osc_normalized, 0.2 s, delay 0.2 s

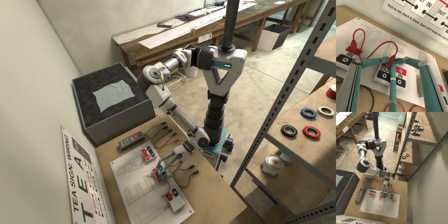R 664 -91 51, 77 -42 -49, -51 -86 -6, 7, tips 0 -14 199, 5 6 197, -4 6 197. Base. Camera 860 178 835, -56 -42 -72, -50 86 -11

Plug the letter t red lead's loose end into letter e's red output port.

[0.001, 0.001, -0.025, 0.002, 0.013, 0.007, 1.00, 0.000, 0.000, 0.000, 0.000, 0.000, 0.000, 0.019, 0.012, -0.012, 0.000, 0.000, 0.000]
